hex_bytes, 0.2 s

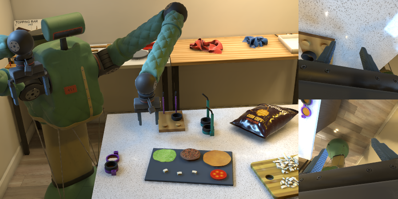R -468 611 1310, 0 100 0, -80 0 -60, 110. L -51 859 1516, 0 98 20, -100 0 -1, 61. Base. Camera 936, -3 44 90, 100 6 0

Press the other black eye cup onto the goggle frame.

7F7808801800800800000624690873800800800717800800800
